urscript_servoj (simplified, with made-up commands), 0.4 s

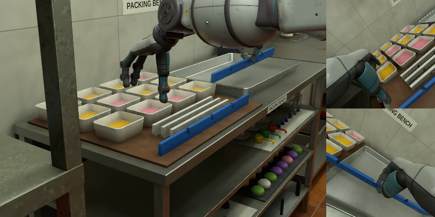R joints 44 45 -36 116 31 -84 45, 667 -231 124, 4 -1 -100, 100 -3 4, 5, tips 21 47 152, 29 72 154, 6 72 154. L joints 31 87 -30 107 75 -39 12, 622 535 178, 13 -2 -99, -97 19 -13, 111, tips 21 8 153, 30 -123 155, 5 -124 154. Torso joints 559. Base. Camera -26 1367 479, 55 -77 -32, -81 -58 0
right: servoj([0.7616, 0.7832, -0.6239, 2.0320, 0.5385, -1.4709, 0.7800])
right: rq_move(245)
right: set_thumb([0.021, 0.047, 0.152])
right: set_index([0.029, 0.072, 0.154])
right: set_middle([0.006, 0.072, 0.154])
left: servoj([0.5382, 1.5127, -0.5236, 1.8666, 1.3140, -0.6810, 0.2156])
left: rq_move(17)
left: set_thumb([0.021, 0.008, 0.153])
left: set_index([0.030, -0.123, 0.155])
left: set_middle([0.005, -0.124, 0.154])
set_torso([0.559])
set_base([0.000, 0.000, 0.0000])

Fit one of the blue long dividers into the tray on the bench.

right: servoj([0.7521, 0.8719, -0.5524, 1.8906, 0.6687, -1.3605, 0.6383])
right: rq_move(255)
right: set_thumb([0.023, 0.064, 0.146])
right: set_index([0.029, 0.058, 0.149])
right: set_middle([0.006, 0.064, 0.151])
left: servoj([0.5385, 1.5116, -0.5237, 1.8666, 1.3126, -0.6834, 0.2160])
set_base([0.000, 0.000, -0.0001])
